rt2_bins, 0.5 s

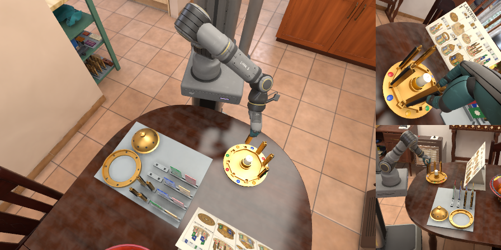R 346 247 167, 0 -1 -100, 99 12 0, 3, tips 13 27 104, 13 48 106, 5 37 55. Base. Camera 776 93 918, -48 -13 -87, -22 97 -2

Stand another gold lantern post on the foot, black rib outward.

0 128 129 123 128 128 128 254 128 128 128 128 128 128 128 128 128 128 128 128
